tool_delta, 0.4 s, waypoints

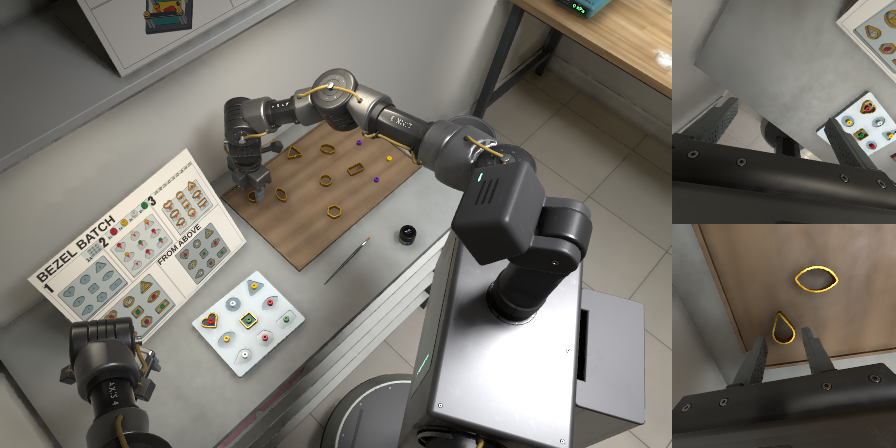R -168 1227 836, 0 100 0, 75 0 -66, 44. L -320 1077 263, 0 100 0, 27 0 96, 110. Base. Camera 1267, 4 86 52, 100 -4 0

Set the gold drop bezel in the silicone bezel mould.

R500500512 L501499501 B500500500
